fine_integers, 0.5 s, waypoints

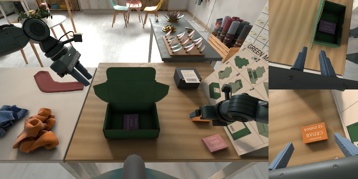R 446 -301 61, 49 -3 -87, -5 -100 0, 101. L 509 181 208, 1 -50 -86, -100 -1 0, 30. Base. Head 0 43. Camera 112 0 527, 73 0 -68, 0 -100 0
44601,-30143,6073,30243,-811,7989,10063,50950,18063,20774,19390,-19142,5256,3014,0,0,0,-4,7521

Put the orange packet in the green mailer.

47388,-30533,1790,30240,-816,7987,10063,50926,18066,20788,19389,-19141,5255,3014,0,1,0,0,7520
